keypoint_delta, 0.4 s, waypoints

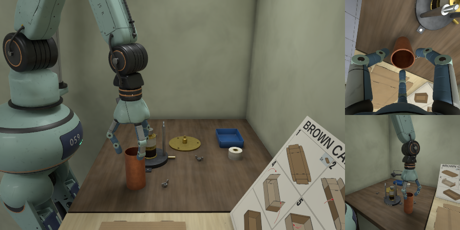R -110 356 685, 0 100 0, 100 0 0, 66, tips 0 -41 147, 35 21 147, -35 20 146. Camera 1274, 0 35 94, 100 0 0

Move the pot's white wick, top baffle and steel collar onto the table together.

R508436544497499515504499486i500500500m500500500
